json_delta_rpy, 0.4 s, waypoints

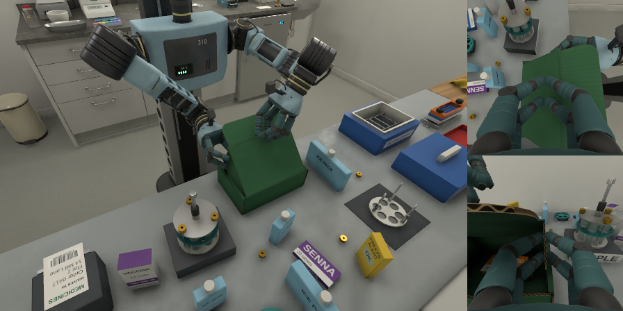R 513 -89 947, 98 -4 -21, -4 -100 -1, 0, tips 19 -7 130, 19 6 130, -19 7 130, -19 -6 130. L 548 4 1028, -3 -55 -84, -100 4 1, 0, tips 18 6 131, 19 -7 131, -19 -9 131, -19 4 130. Base. Camera 942 -347 1430, -61 40 -68, 52 85 3

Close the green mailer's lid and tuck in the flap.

{"right": {"position": {"x": -0.3, "y": 1.1, "z": 0.1}, "rotation": {"roll": 0.2, "pitch": 0.4, "yaw": 0.0}, "thumb": {"thumb_x": 0.1, "thumb_y": 13.6, "thumb_z": -7.1}, "index": {"index_x": 0.0, "index_y": -21.9, "index_z": -13.1}, "middle": {"middle_x": 0.0, "middle_y": -23.0, "middle_z": -12.7}, "ring": {"ring_x": 0.0, "ring_y": 20.6, "ring_z": -12.3}}, "left": {"position": {"x": 62.2, "y": -4.4, "z": -57.9}, "rotation": {"roll": 0.1, "pitch": -0.6, "yaw": 0.5}, "thumb": {"thumb_x": 0.0, "thumb_y": -3.9, "thumb_z": -1.3}, "index": {"index_x": 0.0, "index_y": 4.5, "index_z": -1.8}, "middle": {"middle_x": 0.0, "middle_y": 4.5, "middle_z": -1.7}, "ring": {"ring_x": 0.0, "ring_y": -2.2, "ring_z": -1.0}}, "base": {"forward": 0.1, "left": 0.2, "turn_left": 0.0}}
